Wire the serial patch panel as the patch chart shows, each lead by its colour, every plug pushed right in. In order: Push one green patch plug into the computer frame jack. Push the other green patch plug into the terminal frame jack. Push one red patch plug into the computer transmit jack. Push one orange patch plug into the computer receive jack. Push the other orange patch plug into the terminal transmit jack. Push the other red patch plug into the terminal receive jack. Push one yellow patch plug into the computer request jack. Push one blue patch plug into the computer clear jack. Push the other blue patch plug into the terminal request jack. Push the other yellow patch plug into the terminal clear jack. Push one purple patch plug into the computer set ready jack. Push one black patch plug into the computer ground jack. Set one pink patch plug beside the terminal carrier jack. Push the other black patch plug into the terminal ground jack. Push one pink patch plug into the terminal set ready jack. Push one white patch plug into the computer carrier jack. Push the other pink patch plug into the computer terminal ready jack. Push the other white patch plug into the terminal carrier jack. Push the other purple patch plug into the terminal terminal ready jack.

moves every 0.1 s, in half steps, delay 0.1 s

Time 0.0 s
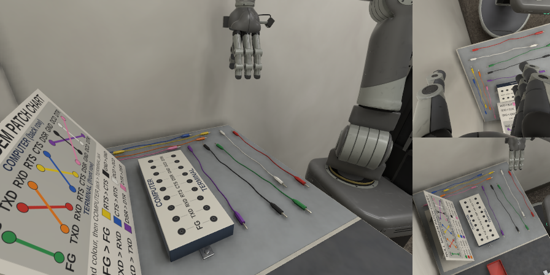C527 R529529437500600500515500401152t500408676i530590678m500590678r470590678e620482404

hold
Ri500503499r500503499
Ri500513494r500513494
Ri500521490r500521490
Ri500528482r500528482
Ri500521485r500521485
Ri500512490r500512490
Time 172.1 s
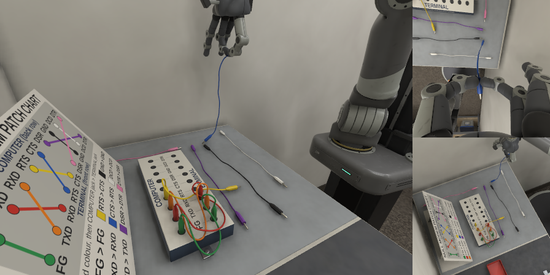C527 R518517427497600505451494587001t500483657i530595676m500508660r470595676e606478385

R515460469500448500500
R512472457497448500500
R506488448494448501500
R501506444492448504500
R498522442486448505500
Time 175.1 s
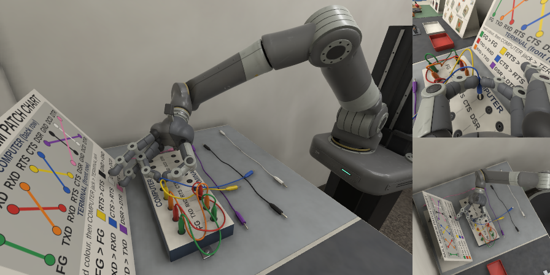C527 R473578346484543411401498517002t500483658i530593677m500508660r470593677e569504380

R499504502484500501500i500501500
R499502502483500503500t500502499
R500504500483500503500i500502499m500494496r500501499
R500506500484500501500i500502499r500502499
R501508498490500500500
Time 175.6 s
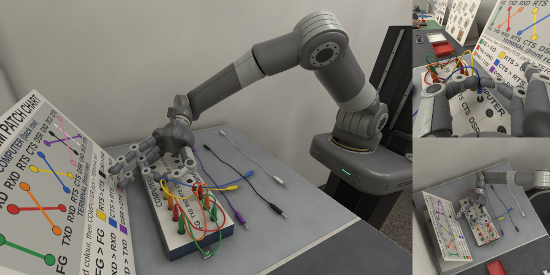C527 R473579346483529406401498517002t500482658i530595676m500508660r470595676e565507383

R500508497i500503498r500503498
R498508499i500504498r500503498
R499506502i500504498r500504498
R501504506503500500500
R501500508i500503499m500495496r500503499
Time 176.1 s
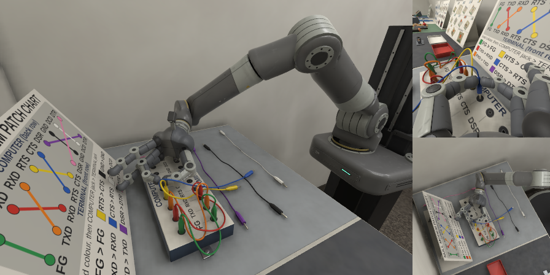C527 R473581346483526405401499517002t500482658i530599674m500508660r470600674e563508384

R500498510503500500500
R499498509506500499500m500494496
R499498509i500499500r500499500e502500494
R500498507503500500500r500498501
R499500509503500500500i500498501r500498501
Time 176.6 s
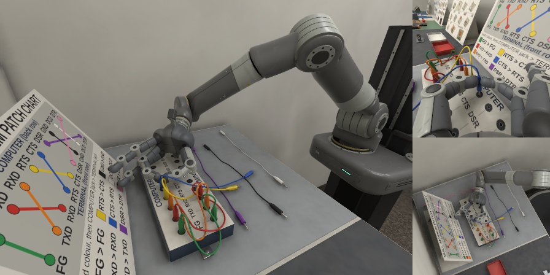C527 R473581349483530406402499517003t500482658i530601673m500508660r470601673e563508384

R500500510504500501500i500498501r500498501
R500500510504500501500t500504498i500497502m500493495r500497501
R500502510503500500500i500496502r500497502
R499502512504500498500m500492495r500497502
R499502509i500497501r500497501
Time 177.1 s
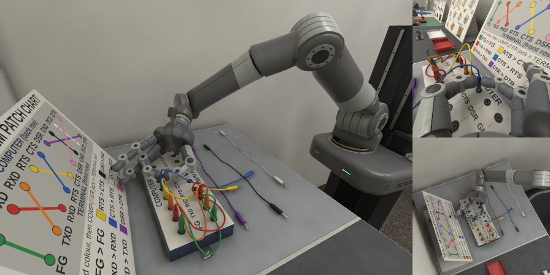C527 R473581351483533407401498517004t500482658i530598675m500509660r470598675e563507384

R499502504503500500500
Rm500491494
Rt500505498m500490494
Rt500506497m500489493
hold
hold
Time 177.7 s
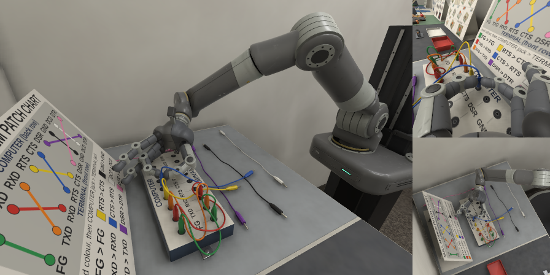C527 R473581352483535408401499517004t500481658i530595676m500509660r470595676e563507385

Rt500512494i500504498m500481487r500504498
Rt500519488i500505498m500471477r500505498
R500502500t500523485i500503499m500467471r500503499
Rt500524484i500499500m500466471r500499501
Ri500497501
R500504500i500497501r500497502
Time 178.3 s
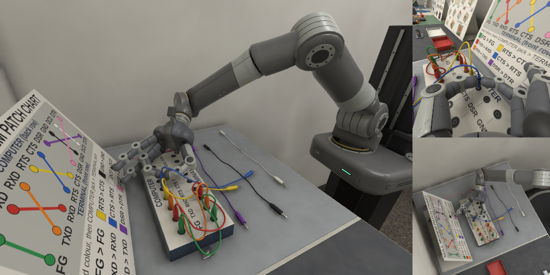C527 R473581352483535408401499517003t500482659i530597675m500509660r470598675e563507385

Ri500498501
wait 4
R500506500
R500510500
R500514500
R500518500
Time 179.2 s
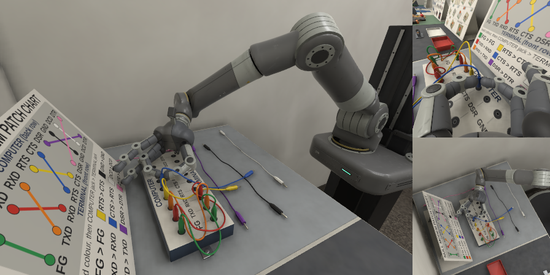C527 R473581352483535408401499517003t500482659i530595676m500509660r470595676e563507385

R500518503
R500522503
R499528502
R500530503t500524483m500466473r500499500
R499524502
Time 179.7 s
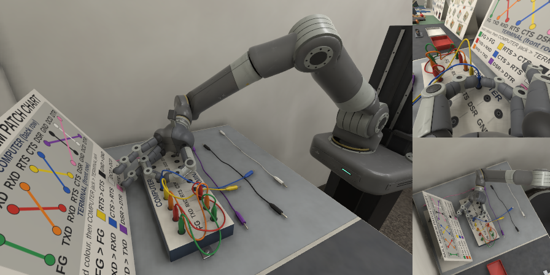C527 R473584352483534407401498517003t500482659i530595676m500509660r470595676e562509385

R499524504
R500524503
R503522502
hold
R500522503
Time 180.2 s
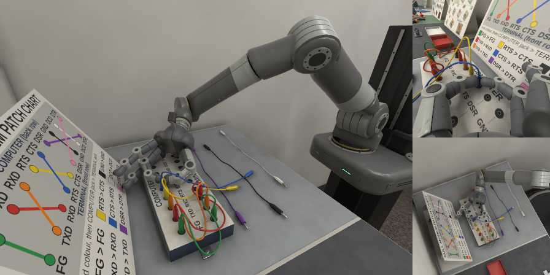C527 R473584352483534407402498517003t500482659i530595676m500509660r470594676e562509385

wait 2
R500518503t500513492m500481488
R500514503t500499500m500499500
R500510503t500498500m500501500
R500504503t500497500m500503500
Rt500496500m500504500
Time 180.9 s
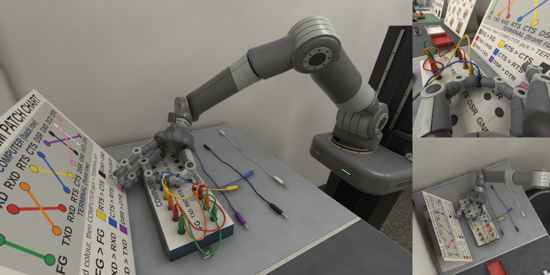C527 R473585352483535408401498517005t500481659i530595676m500509661r470594676e562509385

R500500503t500494500i500509496m500509500r500507497
R502490507t500497499i500519490r500514493
R508480516t500501499i500520489r500521487
R529468528503504500500t500503499i500516489r500520487e529466501
R550464536510508500500i500511491m500501499r500517488
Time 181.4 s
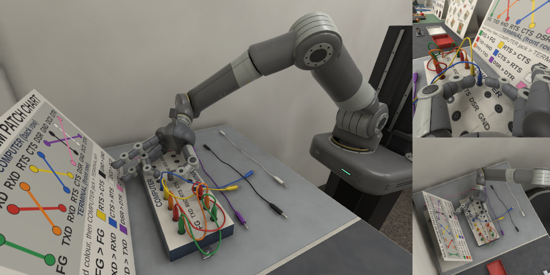C527 R474582355483535408402498518017t500477659i530613666m500518661r470610668e563507386

R565470530522516496500i500505495r500511492
R567482527532524494500i500505496r500506495e612412492
R566492521534526490500e621410511
R562496520537528487500e620420525
R556498518535528486500t500499500i500505496m500501500e616432538
